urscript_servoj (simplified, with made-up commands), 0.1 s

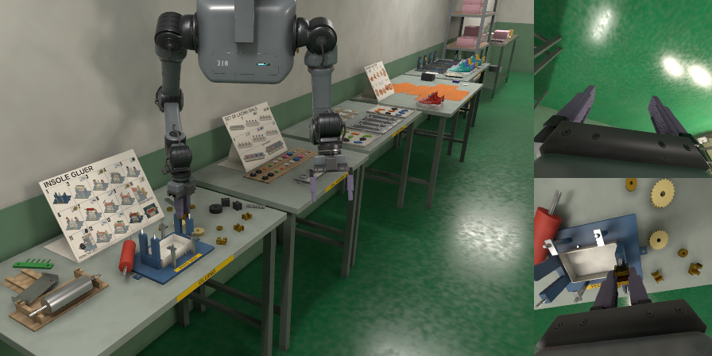R joints -40 11 -10 118 -8 -77 -37, 178 -210 144, 0 0 -100, -86 51 0, 23. L joints -11 6 0 126 1 -95 -1, 417 279 328, 34 8 -94, 2 100 9, 94. Torso joints 716. Base. Camera 1690 113 908, -92 -2 -38, -3 100 2
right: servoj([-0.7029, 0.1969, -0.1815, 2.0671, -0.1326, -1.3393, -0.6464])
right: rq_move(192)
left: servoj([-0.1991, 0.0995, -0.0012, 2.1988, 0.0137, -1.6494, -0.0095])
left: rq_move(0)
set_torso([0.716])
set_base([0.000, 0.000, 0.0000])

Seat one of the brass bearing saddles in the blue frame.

right: servoj([-0.6978, 0.1996, -0.1852, 2.0529, -0.1304, -1.3298, -0.6443])
right: rq_move(228)
set_base([0.000, 0.000, 0.0002])
